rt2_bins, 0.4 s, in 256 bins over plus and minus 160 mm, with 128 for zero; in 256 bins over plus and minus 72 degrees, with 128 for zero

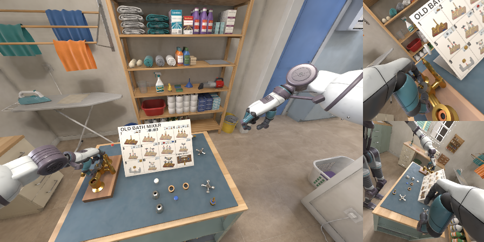R 486 -419 346, -1 -1 -100, 14 99 -1, 14, tips 24 34 133, 26 82 135, 8 54 93. L 591 365 108, 0 0 -100, -97 24 0, 19, tips 26 -30 135, 27 -83 134, 9 -56 78. Base. Camera 125 -16 706, 79 -15 -59, -18 -98 0

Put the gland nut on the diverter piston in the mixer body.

0 128 128 128 128 128 128 225 128 128 128 128 128 128 128 128 128 128 128 128 128 128 128 191 128 135 128 126 121 128 128 129 133 128 128 128
